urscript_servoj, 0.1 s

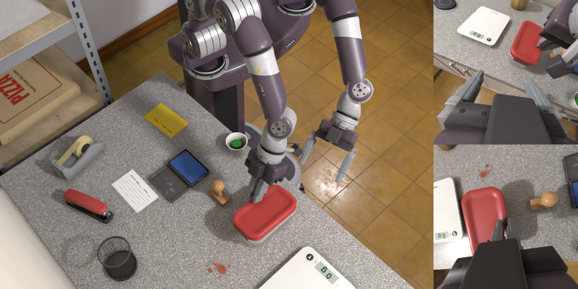R joints 11 13 44 87 -49 35 121, 449 -366 88, 8 -46 -88, -99 1 -10, 11. L joints -28 27 56 45 73 37 -105, 518 -194 108, 19 -74 -64, -97 -24 0, 94. Torso joints 758. Camera 912 -818 1233, -46 35 -82, 66 75 -6
servoj([0.1954, 0.2281, 0.7620, 1.5192, -0.8527, 0.6182, 2.1179]) # right
rq_move(226) # right
servoj([-0.4816, 0.4776, 0.9819, 0.7885, 1.2685, 0.6413, -1.8279]) # left
rq_move(1) # left
set_torso([0.758])

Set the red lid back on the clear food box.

servoj([0.2317, 0.2484, 0.7262, 1.5296, -0.7667, 0.5797, 2.0184]) # right
rq_move(255) # right
